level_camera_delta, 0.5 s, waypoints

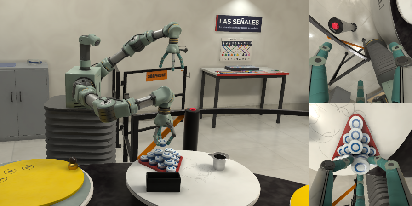R 65 623 1592, -1 100 0, -98 -1 19, 40, tips 0 -27 146, 24 15 146, -25 14 146. L 126 337 2172, 0 100 0, 2 0 -100, 142, tips 0 82 147, 71 -41 147, -71 -41 147. Base. Camera 837, 1 26 97, 100 -4 0

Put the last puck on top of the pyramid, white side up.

R514500507500501500485t500510496i487492494m515492494 L499499499500500500500 B500500500
